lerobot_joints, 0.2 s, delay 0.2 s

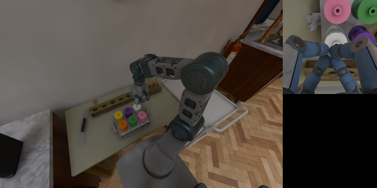R joints 77 -92 1 119 -1 60 -28, 392 -79 182, 0 1 -100, 72 70 0, 9, tips 0 -15 154, 11 0 153, 0 12 153, -12 0 153. Torso joints 583. Base. Camera 7 125 752, 57 -32 -76, -49 -87 0
{"j1.pos": 76.9, "j2.pos": -91.9, "j3.pos": 0.8, "j4.pos": 119.3, "j5.pos": -1.0, "j6.pos": 59.9, "j7.pos": -28.2, "grip.pos": 5, "thumb_x.pos": 0.0, "thumb_y.pos": -15.2, "thumb_z.pos": 154.0, "index_x.pos": 11.4, "index_y.pos": 0.0, "index_z.pos": 153.1, "middle_x.pos": 0.0, "middle_y.pos": 12.4, "middle_z.pos": 153.1, "ring_x.pos": -11.6, "ring_y.pos": 0.0, "ring_z.pos": 153.0, "t1.pos": 582.9, "forward.pos": 0.0, "left.pos": 0.0, "turn_left.pos": 0.0}

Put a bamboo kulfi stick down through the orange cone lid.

{"j1.pos": 75.8, "j2.pos": -73.6, "j3.pos": 10.5, "j4.pos": 103.8, "j5.pos": -0.3, "j6.pos": 65.7, "j7.pos": -45.9, "grip.pos": 14, "thumb_x.pos": 0.0, "thumb_y.pos": -20.9, "thumb_z.pos": 157.5, "index_x.pos": 20.3, "index_y.pos": 0.0, "index_z.pos": 157.7, "middle_x.pos": 0.0, "middle_y.pos": 20.7, "middle_z.pos": 157.9, "ring_x.pos": -20.3, "ring_y.pos": 0.0, "ring_z.pos": 157.8, "t1.pos": 582.9, "forward.pos": 0.0, "left.pos": 0.0, "turn_left.pos": 0.0}
